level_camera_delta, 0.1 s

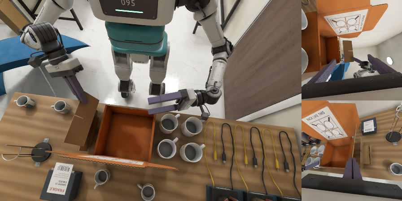R -267 569 214, 27 76 -59, -89 44 15, 2. L 11 561 184, -98 0 -20, 0 -100 0, 128. Base. Camera 1559, 2 94 35, 100 -2 0

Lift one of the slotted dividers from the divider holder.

R530497499494503475498 L500500500 B500500500
